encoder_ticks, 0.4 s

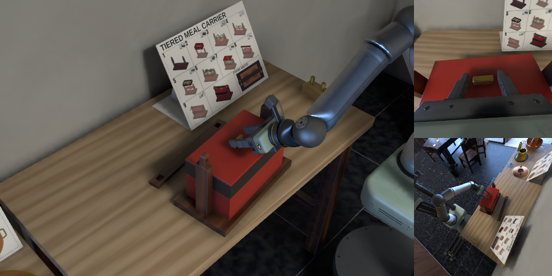R joints -46 25 33 103 97 -63 114, 376 494 976, 83 12 -54, 14 -99 0, 56. Torso joints 384. Base. Camera -253 1242 1849, 53 -52 -67, -69 -72 1
1525,2329,2424,3225,3156,1331,3344,56,384,0,0,2048

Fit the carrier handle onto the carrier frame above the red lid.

1631,2281,2417,3246,3104,1535,3241,56,384,0,0,2048
